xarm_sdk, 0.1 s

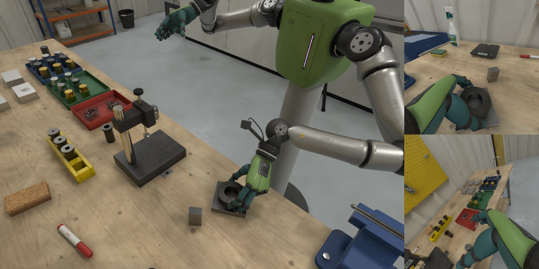R 529 -245 309, 63 57 -53, 58 -80 -17, 96, tips 15 -12 123, 21 106 124, 4 106 125, -13 107 122, -28 104 102. L 572 329 42, 49 -26 -83, -48 -88 -2, 79, tips 16 0 125, 24 -94 126, 5 -93 125, -10 -42 56, -22 -42 51. Camera 846 680 655, -33 -67 -66, -90 44 0
right.set_servo_cartesian([528.7, -245.4, 309.0, -161.8, -56.1, 20.8])
right.set_gripper_position(850)
right.move_thumb(14.9, -12.0, 123.1)
right.move_index(21.1, 105.6, 124.2)
right.move_middle(3.9, 106.3, 125.3)
right.move_ring(-12.6, 106.7, 121.6)
right.move_little(-28.1, 104.4, 102.2)
left.set_servo_cartesian([571.7, 328.6, 41.7, -178.7, -33.8, -29.6])
left.set_gripper_position(696)
left.move_thumb(16.0, 0.1, 124.6)
left.move_index(23.6, -93.7, 125.5)
left.move_middle(5.1, -93.2, 125.5)
left.move_ring(-10.0, -42.2, 55.9)
left.move_little(-22.0, -42.0, 50.6)

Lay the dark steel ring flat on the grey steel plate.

right.set_servo_cartesian([528.6, -245.3, 309.1, -161.7, -56.1, 20.8])
left.set_servo_cartesian([571.6, 327.6, 41.7, -178.7, -33.7, -29.6])
left.set_gripper_position(717)
left.move_thumb(16.0, 1.1, 124.6)
left.move_index(23.5, -95.1, 125.7)
left.move_middle(5.1, -94.6, 125.6)
left.move_ring(-10.4, -41.7, 56.5)
left.move_little(-21.6, -42.0, 50.5)
